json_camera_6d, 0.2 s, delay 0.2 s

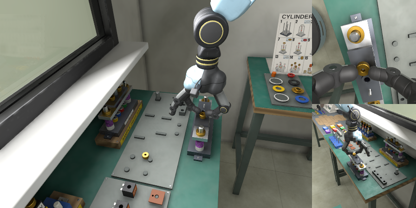R 152 32 675, 7 80 60, -85 -27 46, 15, tips 0 -22 158, 30 95 176, 0 17 161, -30 94 176. Camera 561, -7 -80 -60
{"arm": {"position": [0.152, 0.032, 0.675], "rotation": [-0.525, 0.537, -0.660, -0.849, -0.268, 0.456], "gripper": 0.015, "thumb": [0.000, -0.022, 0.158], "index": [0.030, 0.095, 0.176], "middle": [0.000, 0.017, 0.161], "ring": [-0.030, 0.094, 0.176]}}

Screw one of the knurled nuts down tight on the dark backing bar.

{"arm": {"position": [0.152, 0.033, 0.676], "rotation": [-0.929, 0.274, -0.250, -0.363, -0.535, 0.763], "gripper": 0.000, "thumb": [0.000, -0.021, 0.157], "index": [0.030, 0.095, 0.176], "middle": [0.000, 0.014, 0.160], "ring": [-0.030, 0.094, 0.176]}}
